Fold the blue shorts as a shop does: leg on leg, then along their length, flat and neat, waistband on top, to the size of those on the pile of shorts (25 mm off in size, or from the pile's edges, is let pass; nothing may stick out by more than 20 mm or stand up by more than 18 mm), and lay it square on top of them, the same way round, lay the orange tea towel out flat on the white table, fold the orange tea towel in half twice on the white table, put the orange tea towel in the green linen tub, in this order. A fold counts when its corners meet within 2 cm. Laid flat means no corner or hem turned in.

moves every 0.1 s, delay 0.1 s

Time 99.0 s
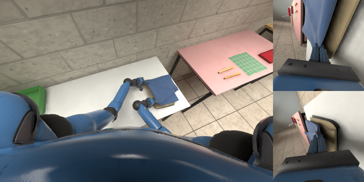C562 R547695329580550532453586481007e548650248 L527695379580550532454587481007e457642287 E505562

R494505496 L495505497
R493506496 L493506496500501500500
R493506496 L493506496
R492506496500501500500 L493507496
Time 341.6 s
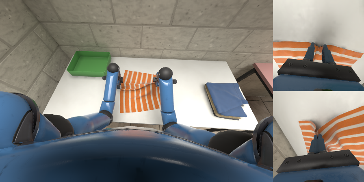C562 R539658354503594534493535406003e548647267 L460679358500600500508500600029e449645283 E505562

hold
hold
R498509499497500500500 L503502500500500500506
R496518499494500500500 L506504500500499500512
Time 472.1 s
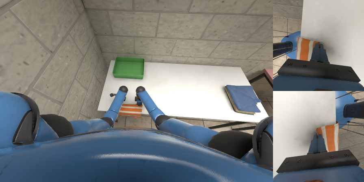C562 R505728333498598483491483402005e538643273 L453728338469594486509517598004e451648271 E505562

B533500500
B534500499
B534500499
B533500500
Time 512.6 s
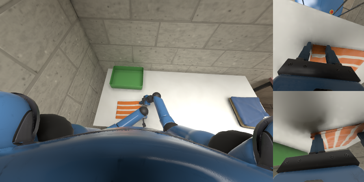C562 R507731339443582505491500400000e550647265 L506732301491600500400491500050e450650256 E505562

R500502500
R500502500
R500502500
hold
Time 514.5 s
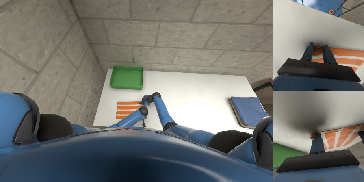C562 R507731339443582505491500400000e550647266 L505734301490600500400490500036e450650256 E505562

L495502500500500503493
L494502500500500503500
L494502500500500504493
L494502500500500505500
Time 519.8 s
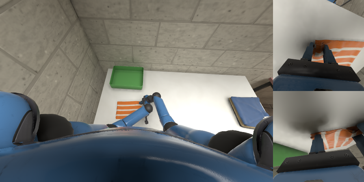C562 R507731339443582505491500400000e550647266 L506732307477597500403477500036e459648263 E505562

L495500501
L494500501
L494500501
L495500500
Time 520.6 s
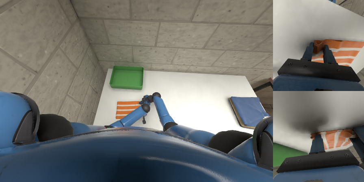C562 R507731339443582505491500400000e550647266 L502732308478597500403478500036e456649261 E505562

hold
L500500500500500499500
L500500500500500497500
L500501500500500495500
L500501500500499495500
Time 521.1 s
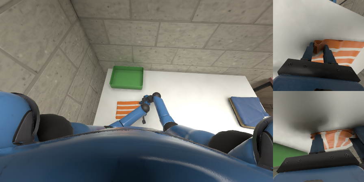C562 R507731339443582505491500400000e550647266 L502732308480598500402480501036e455649260 E505562

L500501500500499495500
L500501500500500494500
L500502500500500495500
L500501500500500496500
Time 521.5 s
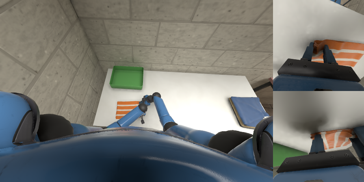C562 R507731339443582505491500400000e550647266 L502733308488599500401488500036e451650258 E505562

L500501501500500496500
L500501500500500497500
hold
hold
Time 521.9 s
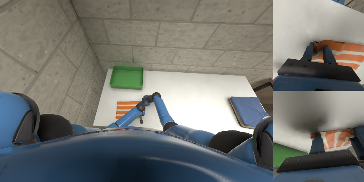C562 R507731339443582505491500400000e550647266 L502733308494600500400494500036e450650257 E505562

L500500501
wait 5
L500501501
hold
hold
hold
L499500500499500500496
hold
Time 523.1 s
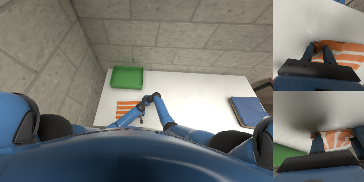C562 R507731339443582505491500400000e550647266 L502733308494600500400494500036e450650257 E505562

hold
hold
hold
hold
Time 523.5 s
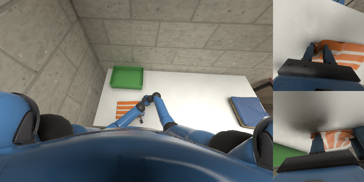C562 R507731339443582505491500400000e550647266 L502733308494600499400494500032e450650257 E505562

L500500500500500500496
L499500500
L498501500500500501496
L497501500
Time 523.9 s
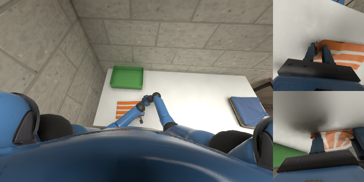C562 R507731339443582505491500400000e550647266 L501733308494600499400494500028e450650257 E505562

L498500500500500501500
L497500500
L498500501500500501500
hold
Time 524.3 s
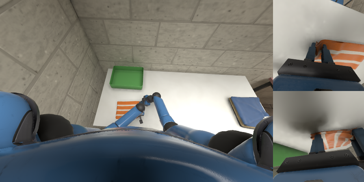C562 R507731339443582505491500400000e550647266 L500733308492600500400492500024e449650257 E505562

hold
hold
L500500500500500503500
L500500500501500505500
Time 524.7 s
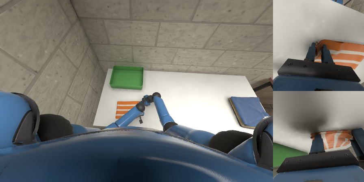C562 R507731339443582505491500400000e550647266 L500733308491600500400491500024e450650257 E505562

L500500500501500506500
L500499500500500506500
L500500500500500506500
L500500500500500506500
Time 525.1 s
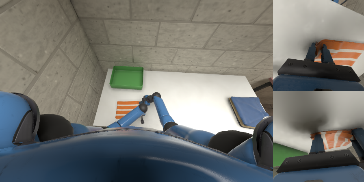C562 R507731339443582505491500400000e550647266 L500733308482598501402482500024e452650259 E505562

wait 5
L500501500
hold
hold
L500502500
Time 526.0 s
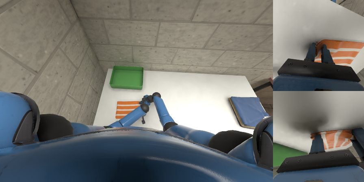C562 R507731339443582505491500400000e550647266 L500733308478598501402478500024e455649260 E505562

hold
L500501498
R500503499500500500500 L500501497
R500502499 L499502497499501501500
L499502496
L499501496
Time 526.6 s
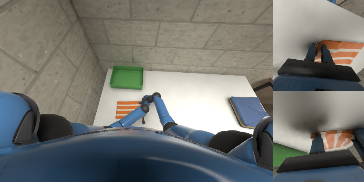C562 R507731339443582505491500400000e550647266 L500733307478597501403478500024e454649260 E505562

L499501496
L499502496500500500500
L499502496
L499502496
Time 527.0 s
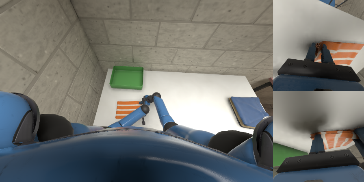C562 R507731339443582505491500400000e550647266 L500733306478597501403478500024e454649259 E505562

L499502496
L499502495
L499502495
L499502495
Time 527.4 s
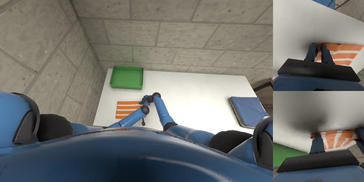C562 R507731339443582505491500400000e550647266 L500733305478597501402478500024e453649258 E505562

R500502500
L499502497
hold
hold
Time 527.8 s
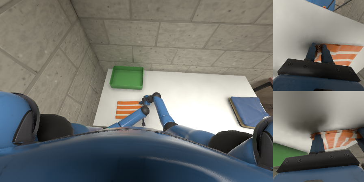C562 R507731339443582505491500400000e550647266 L500733304478597501403478500024e453650258 E505562

hold
R500500500
R500498500
R501498500
R502499500
R502501500
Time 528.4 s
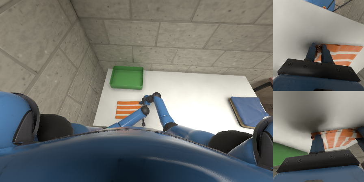C562 R507731339443582505491500400000e550647265 L500733303478597501403478500024e453650258 E505562

R501502500
R500502500
R500501500
hold
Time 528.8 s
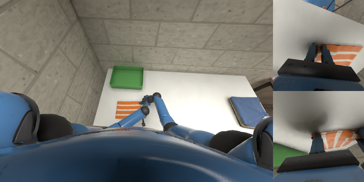C562 R508731339443582505491500400000e550647265 L500733303478597501403478500024e453650258 E505562

hold
hold
hold
hold
hold
R500501500
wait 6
L499502498
L499502497
L499502496
L499502496
L499502496
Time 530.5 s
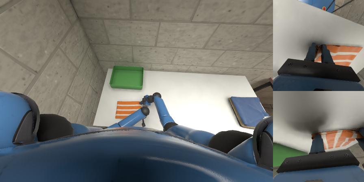C562 R508731339443582505491500400000e550647265 L500733302478597501403478500024e452650258 E505562

L499502496
L499502496
L499502496
L499502496
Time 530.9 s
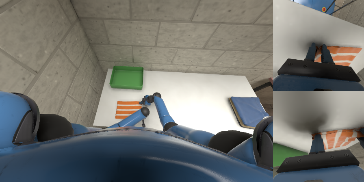C562 R508731339443582505491500400000e550647265 L500733301478597501403478500024e452650257 E505562

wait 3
L499502498
L500502498
L501502497
L502501497
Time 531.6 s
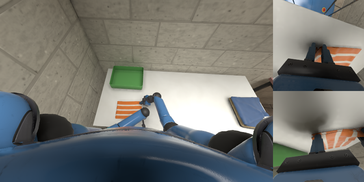C562 R508731339443582505491500400000e550647265 L500733300478597501403478500024e451650257 E505562

R500500500 L502501497
L502502498
L502502498
R500501501
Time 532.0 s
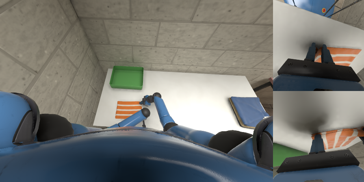C562 R508731339443582505491500400000e550647265 L501733299477597501403477500024e452650257 E505562

hold
hold
R500501500
L499500500
L499496500499500500500
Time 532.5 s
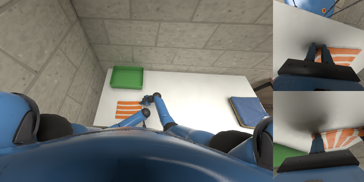C562 R508731339443582505491500400000e550647265 L502733299478597501403478500024e452650257 E505562

L502492499499500500513
L505490499
L506490500499499499522
L506489500499499497500
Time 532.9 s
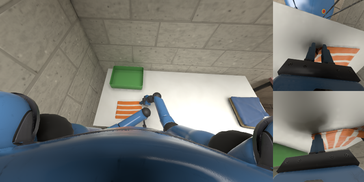C562 R508731339443582505491500400000e550647265 L502730299478597500403478500024e452650257 E505562

L504489500500500495521
L501490500500500494500
L500491500500500494500
L500492500500500495500
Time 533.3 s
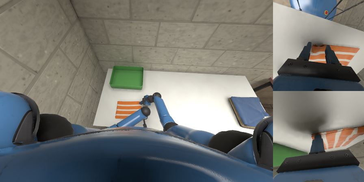C562 R508731339443582505491500400000e550647265 L504725299484599499401484500049e449650255 E505562

L500494500500500497500
hold
hold
hold
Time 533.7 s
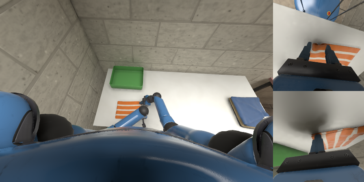C562 R508731339443582505491500400000e550647265 L504722299489599499401489500049e447650254 E505562

L499500503500500499492
L497500505500500497477
L496501507501500496500
L496501508501501496461
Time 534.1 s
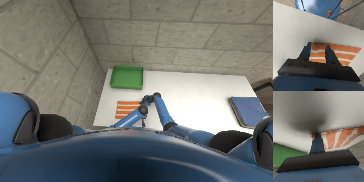C562 R508731339443582505491500400000e550647265 L504723300491600499400491500049e446650253 E505562

L497502508501501496500
L497504507500500496468
L498507505500500496500
L499508503500500497500
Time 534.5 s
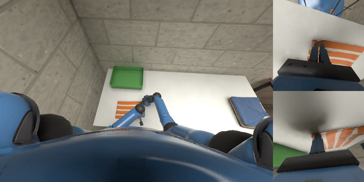C562 R508731339443582505491500400000e550647265 L502724303498600500400498500003e444650252 E505562

L500509501
L501510500
R500500500 L502509500
L503508500
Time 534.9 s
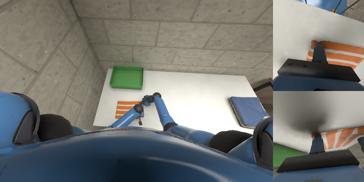C562 R508731339443582505491500400000e550647265 L502728304500600500400500500000e444650252 E505562

R500501500 L504508500
L503507500
L503505500
L502504500
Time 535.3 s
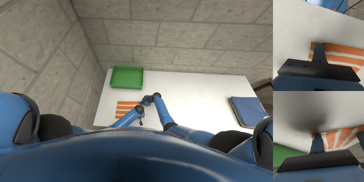C562 R508731339443582505491500400000e550647265 L503731304500600500400500500000e446650253 E505562

L501502500
hold
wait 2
L500501500
L500502500
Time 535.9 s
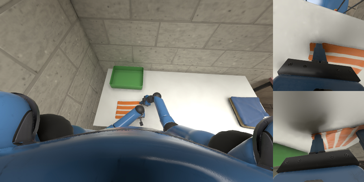C562 R508731339443582505491500400000e550647265 L504732304500600500400500500000e446650254 E505562

L500502500
L500502500
L500502500
L500502500
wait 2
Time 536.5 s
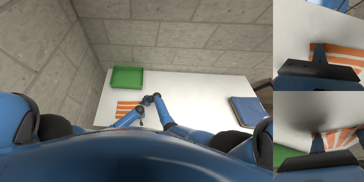C562 R508731339443582505491500400000e550647265 L504733304500600500400500500000e447650254 E505562

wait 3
L500495500
L500488500
L500484500
L499483499
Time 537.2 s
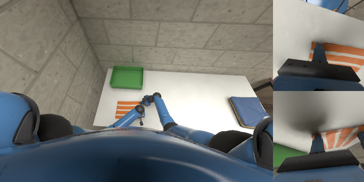C562 R508731339443582505491500400000e550647265 L504730304500600500400500500000e446650253 E505562

L497484497
L496486495
L497491497
hold
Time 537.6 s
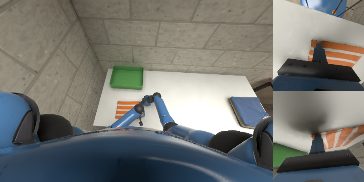C562 R508731339443582505491500400000e550647265 L503723302500600500400500500000e444650251 E505562

R500501500
hold
hold
L499501498500501502510
L498502496500503503516
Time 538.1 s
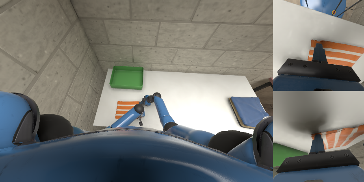C562 R508731339443582505491500400000e550647265 L502723302500600500400500501000e443650251 E505562

L497504495500506504500
L496505494500507505526
L496506494500507505500
L497506495501508505514
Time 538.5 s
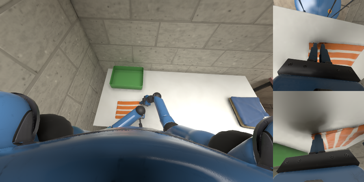C562 R508731339443582505491500400000e550647265 L501725300493600500401493509021e444650251 E505562

L498506496501507505500
L498507496501506504500
L498507497501506503500
L498508498500505504500
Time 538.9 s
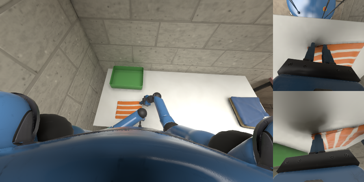C562 R508731339443582505491500400000e550647265 L500728298487599503403486520027e444650252 E505562

L499508499500504503500
L500508500500503502500
L500507501
L501505503
